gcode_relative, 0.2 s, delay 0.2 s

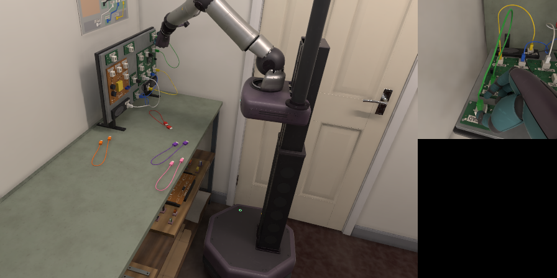R 670 -425 1207, 68 -72 -10, -8 6 -99, 13, tips 15 27 124, 15 67 126, 6 43 71, -10 41 63, -22 40 56. Base. Camera 120 1258 1667, 11 -84 -53, -98 -17 7

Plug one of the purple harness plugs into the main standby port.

G91 G1 X-10.8 Y9.3 Z1.6 A0.0 B0.0 C0.0 S13.1
M100 (middle) 0.2 -0.2 1.6
M100 (ring) 0.0 0.1 1.7
M100 (little) 0.7 0.2 2.3
